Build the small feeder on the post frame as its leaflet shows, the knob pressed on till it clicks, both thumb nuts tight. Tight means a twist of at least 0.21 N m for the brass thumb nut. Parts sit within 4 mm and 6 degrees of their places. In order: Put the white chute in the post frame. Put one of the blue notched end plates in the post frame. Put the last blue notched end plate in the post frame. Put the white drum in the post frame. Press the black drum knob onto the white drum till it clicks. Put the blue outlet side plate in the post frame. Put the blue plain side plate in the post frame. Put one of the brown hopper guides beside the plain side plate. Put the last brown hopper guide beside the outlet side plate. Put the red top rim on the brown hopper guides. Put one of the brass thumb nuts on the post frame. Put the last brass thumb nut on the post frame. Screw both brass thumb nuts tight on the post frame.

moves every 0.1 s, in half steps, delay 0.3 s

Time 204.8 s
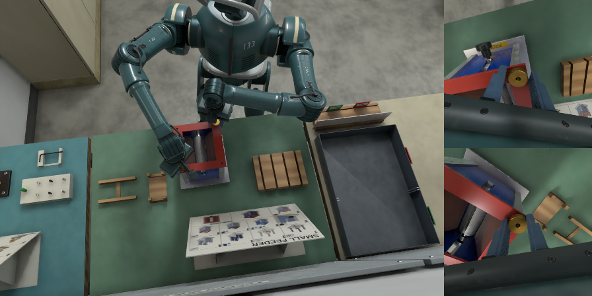C570 R464752327499600500443499418027e430690393 L495752370501600499598499479036e568708366

L500500500500446500500
hold
L500500500
L500500500500500500464
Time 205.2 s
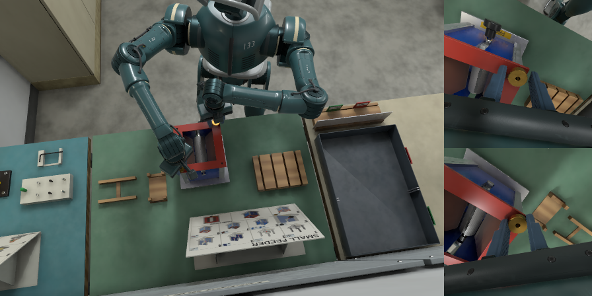C570 R464752327499600500443499418027e430690393 L495752370501600498592499540036e569704367

hold
hold
hold
L501500502500504500500
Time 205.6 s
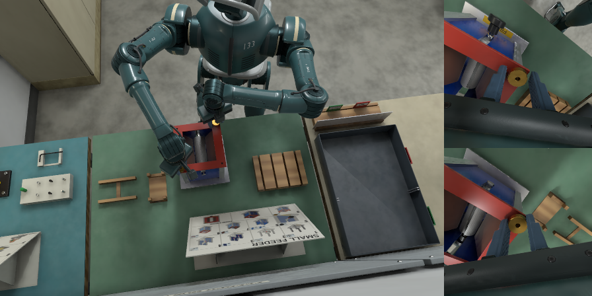C570 R464752327499600500443499418027e430690393 L495752370501600499588499548035e569704367

L501500502500514500500
L501500502500524500500
L502500499500524500500
L502500499500518500500
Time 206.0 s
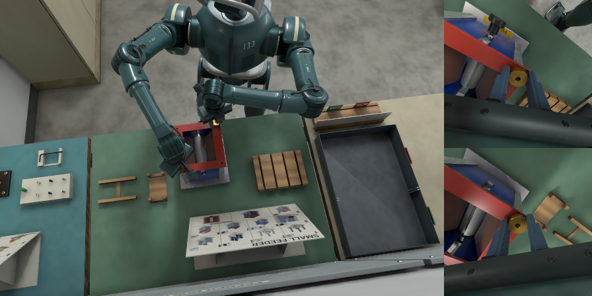C570 R464752327499600500444499417027e430690393 L495752370501600499588499548027e569704367

L502500499500512500500
L501500502501510497500
L501500502501512497500
L501500502500514500500
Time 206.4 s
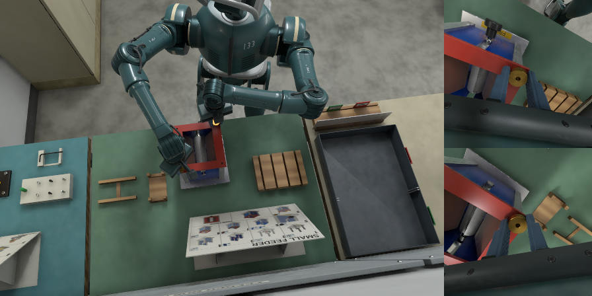C570 R464752327499600500444499417027e430690393 L495752370501600499594500534027e569705367

L501500502500522500500
L501500502502528499500
L500500500500494500500
hold
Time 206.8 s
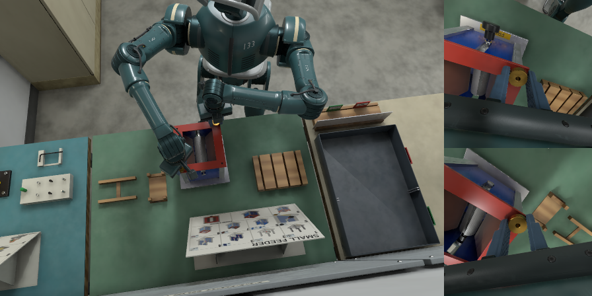C570 R464752327499600500444499417027e430690393 L495752370501600499596499527026e569705367

hold
hold
hold
R500500500500508500500 L500500500500506500500
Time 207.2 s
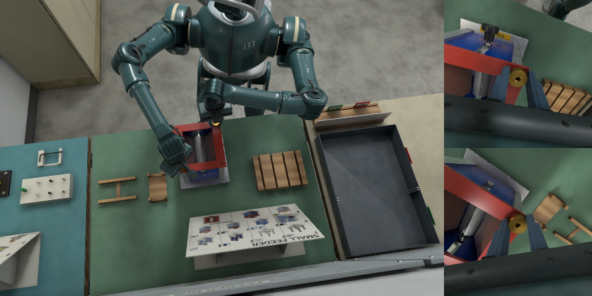C570 R464752327499600500444499417027e430690393 L495752370501600499597499524026e569706366

R500500500500516500500 L500500500500514500500
R500500500500522500500 L500500500500520500500
R500500500500522500500 L500500500500522500500
R500500500500516500500 L500500500500516500500
hold
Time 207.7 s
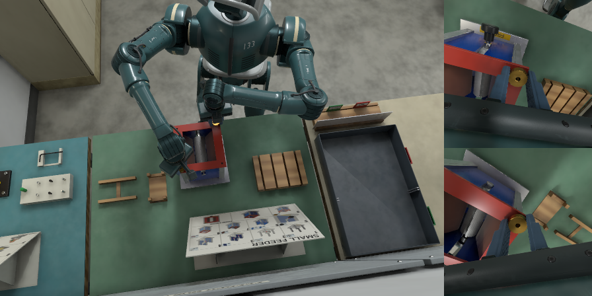C570 R464752327499600500440499420027e430690393 L495752370501600498598499521026e569706366

hold
R500500500500502500515
R500500500500502500509
hold
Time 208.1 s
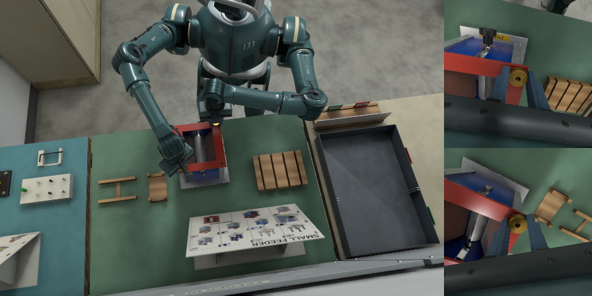C570 R464752327499600500432499426027e430689393 L495752370501600498599499512026e569707366

hold
R500500500500494500500
R500500500500464500500
R500500500500430500500
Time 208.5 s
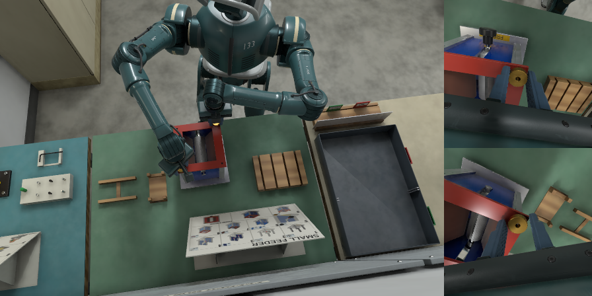C570 R464752327499600500432499427036e430689393 L495752370501600498599499512026e569707366

R500500500500412500500
R500500500500410500500
R500500500500412500500
R500500500500410500500
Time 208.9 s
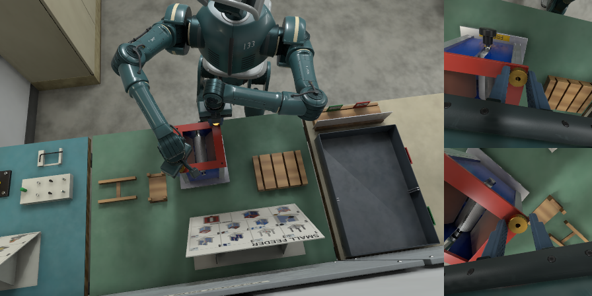C570 R464752327499600499460499409036e429690393 L495752370501600498599499512026e569707366

R500500500500410500500
R500500500500414500464
R500500500500446500500
hold
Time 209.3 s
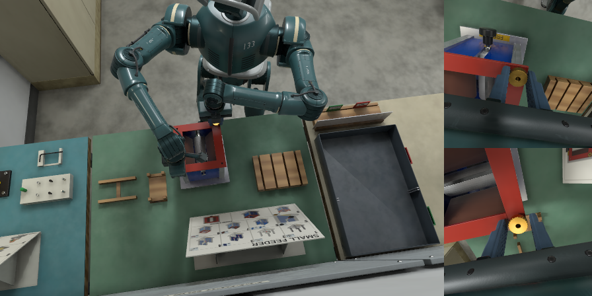C570 R464752327499600499523500403036e427693392 L495752370501600498599499512026e569707366

R498500501
hold
hold
R498500501500508500500
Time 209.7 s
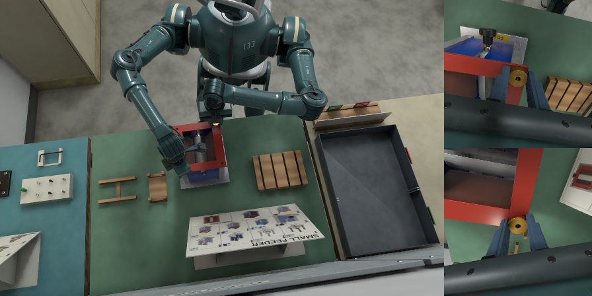C570 R464752327500600499552500415027e426695391 L495752370501600498599499512026e569707366

R498500501500516500500
R498500501500522500500
R498500501501522502500
R501500502501518502500
R500500500500496500500 L500500500500500500500
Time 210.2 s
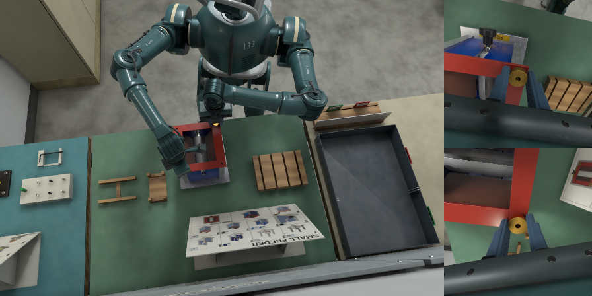C570 R464752327500600499547499412026e426695391 L495752370501600498599499512026e569707366

hold
hold
hold
hold
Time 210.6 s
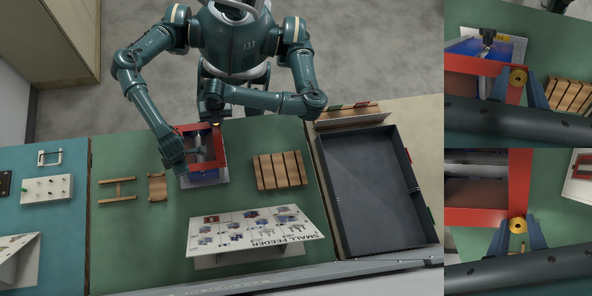C570 R464752326499600499543500410026e427695391 L495752370501600498599499512026e569707366

R500500500500498500520 L500500500500500500520
hold
hold
hold
hold
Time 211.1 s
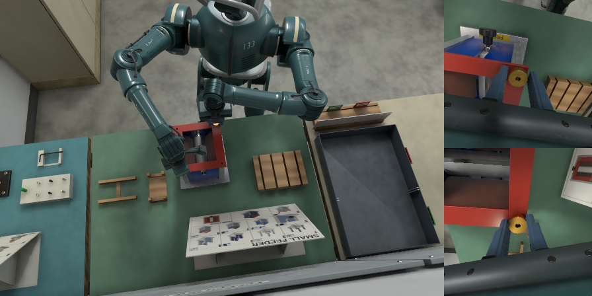C570 R464752326499600499544500410030e426695391 L495752370501600498599499512037e569707366

hold
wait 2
R500474500 L500476500
R496450501 L502452499
R483442506496500499500 L519438499498498501500
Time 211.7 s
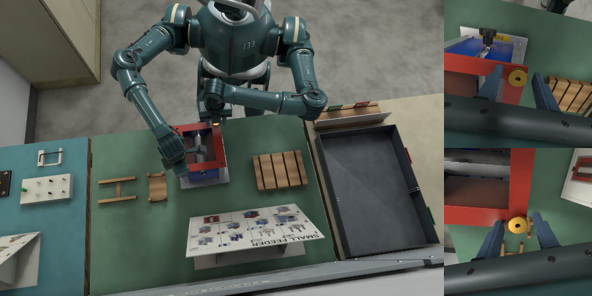C570 R464752326499600499544500410046e426695391 L495752370501600498599499512046e569707366

R464452511494502500500 L542442500494494500500
R429460522491504503500 L577446495492490501500
R404468535487504505500 L604456492490488502500e605462532
R387478547482504504500 L622468490488486502500e626468543
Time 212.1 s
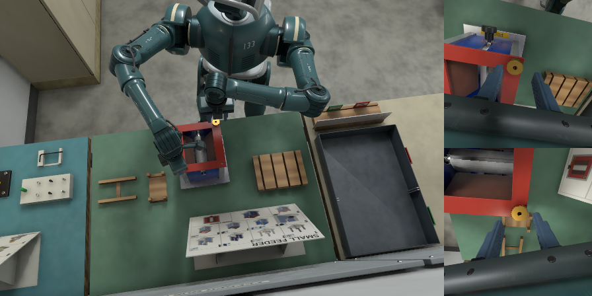C570 R461743327499600497544498410046e426692393 L498743370500600497599500513046e570703367

R386486556481504505500 L626480490486484503500e628490549
R388492562483506506500 L629492487484482504500
R395494562485506505500 L631500484484482504500
R415492552489504504500 L629506485487484505500
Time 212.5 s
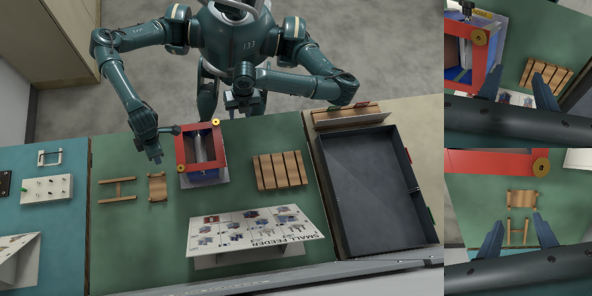C570 R441737335497599487541489410046e410688405 L519735369499599489598503522046e590696373

R433492539494502502500e460514559 L624510485491486503500
R464494519498500501500 L603506486492490503500
L579500488494492500500
L543498495
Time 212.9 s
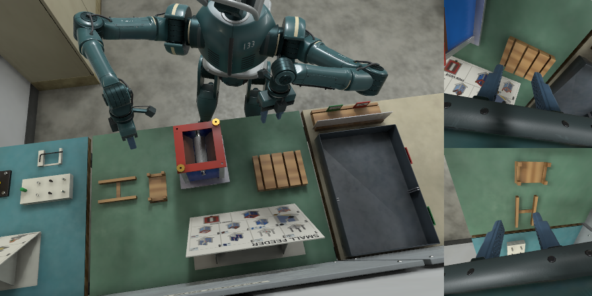C570 R422736347493597477539481410046e393692424 L546735366497598479594510532046e616702386

hold
hold
hold
hold
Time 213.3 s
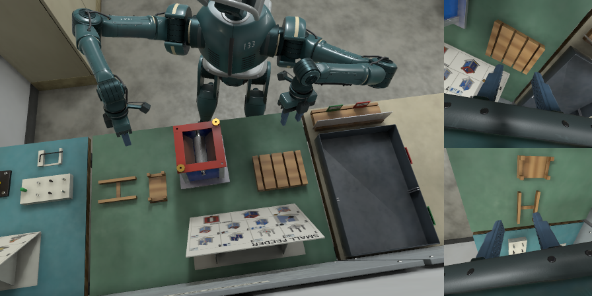C570 R419735348493597476539481410046e391692428 L560735365497597475592512536046e629709397

hold
hold
hold
hold
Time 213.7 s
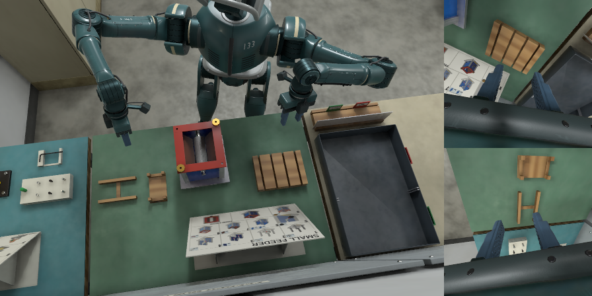C570 R419735348493597476539481410046e391692428 L560735365498597475592512536046e628709397

hold
hold
hold
hold
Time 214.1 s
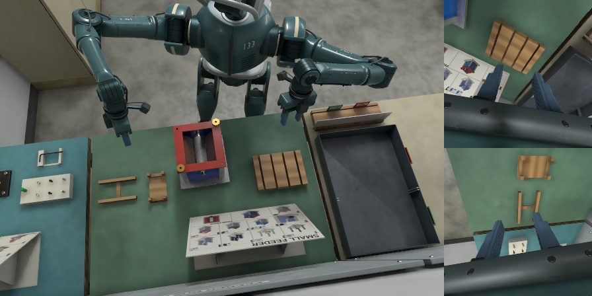C570 R419735348493597476539481410046e391692428 L560735365498597475592512536046e628709397

hold
hold
hold
hold
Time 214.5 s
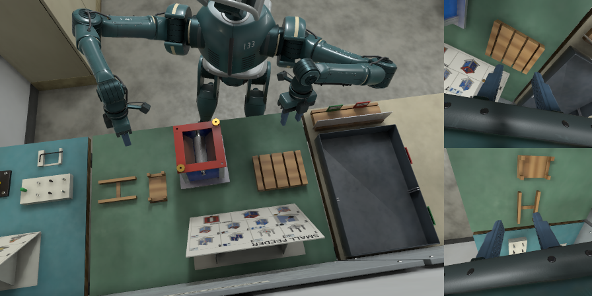C570 R419735348493597476539481410046e391692428 L560735365498597475592512536046e628709397

done
